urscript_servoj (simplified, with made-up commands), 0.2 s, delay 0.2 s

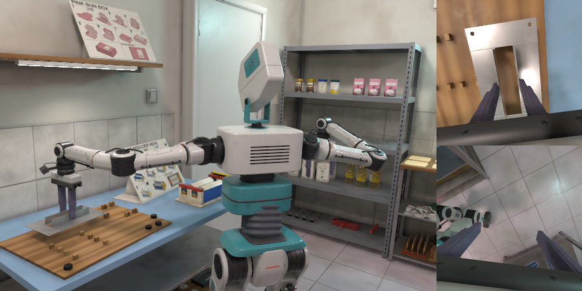R joints -58 68 84 135 99 -116 25, 220 -438 172, 0 0 -100, 0 -100 0, 128. L joints 103 106 -99 67 -96 92 -89, 202 752 84, 0 1 -100, 77 64 0, 46. Torso joints 377. Base. Camera -1252 620 635, 93 -32 -19, -32 -95 3
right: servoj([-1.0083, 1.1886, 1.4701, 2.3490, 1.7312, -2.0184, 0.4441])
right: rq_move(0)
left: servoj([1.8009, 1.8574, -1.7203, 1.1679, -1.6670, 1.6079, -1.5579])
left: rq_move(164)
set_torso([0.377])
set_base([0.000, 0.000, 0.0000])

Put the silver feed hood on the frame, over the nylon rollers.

right: servoj([-1.0112, 1.1822, 1.4640, 2.3498, 1.7236, -2.0118, 0.4376])
left: servoj([1.8350, 1.9325, -1.7064, 1.6041, -1.6585, 1.6867, -1.2129])
left: rq_move(184)
set_torso([0.380])
